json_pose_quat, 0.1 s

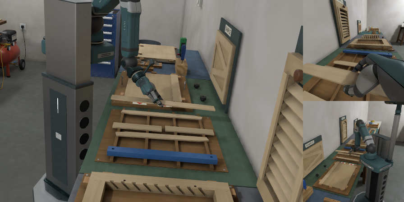R 18 -504 91, 43 -56 -71, -79 -61 0, 25, tips 15 19 124, 15 74 125, 6 45 63. Base. Camera -1102 -1304 643, 74 56 -37, 63 -77 8
{"arm": {"position": [0.018, -0.504, 0.091], "rotation": [0.168, 0.830, -0.406, 0.344], "gripper": 0.025, "thumb": [0.015, 0.019, 0.124], "index": [0.015, 0.074, 0.125], "middle": [0.006, 0.045, 0.063]}, "base": [0.000, 0.000, 0.000]}

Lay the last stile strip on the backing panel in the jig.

{"arm": {"position": [0.019, -0.504, 0.104], "rotation": [0.167, 0.830, -0.405, 0.345], "gripper": 0.010, "thumb": [0.016, 0.030, 0.122], "index": [0.016, 0.062, 0.123]}}
